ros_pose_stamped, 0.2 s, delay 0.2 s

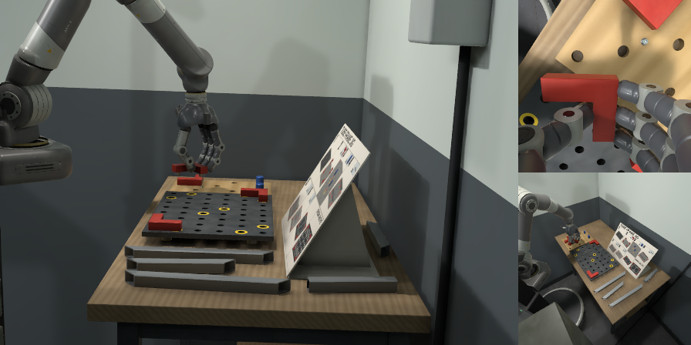R 520 -117 94, 6 0 -100, 100 -4 6, 19, tips 0 -22 176, 30 20 178, 0 21 178, -30 21 178. Base. Camera -561 -1752 483, 61 77 -21, 79 -62 4
pose: {position: {x: 0.5196, y: -0.1168, z: 0.0943}, orientation: {x: 0.719, y: 0.694, z: 0.019, w: 0.021}}
gripper: {position: 0.0194}
thumb: {thumb_x: 0.0000, thumb_y: -0.0222, thumb_z: 0.1755}
index: {index_x: 0.0303, index_y: 0.0200, index_z: 0.1779}
middle: {middle_x: 0.0000, middle_y: 0.0205, middle_z: 0.1776}
ring: {ring_x: -0.0303, ring_y: 0.0208, ring_z: 0.1777}
base: {forward: 0.0000, left: 0.0000, turn_left: 0.000}

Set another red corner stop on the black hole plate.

pose: {position: {x: 0.4843, y: -0.1321, z: 0.0919}, orientation: {x: 0.478, y: 0.878, z: 0.022, w: 0.012}}
gripper: {position: 0.0044}
thumb: {thumb_x: 0.0000, thumb_y: -0.0042, thumb_z: 0.1685}
index: {index_x: 0.0303, index_y: 0.0090, index_z: 0.1739}
middle: {middle_x: 0.0000, middle_y: 0.0115, middle_z: 0.1746}
ring: {ring_x: -0.0303, ring_y: 0.0102, ring_z: 0.1745}
base: {forward: -0.0002, left: 0.0000, turn_left: 0.000}
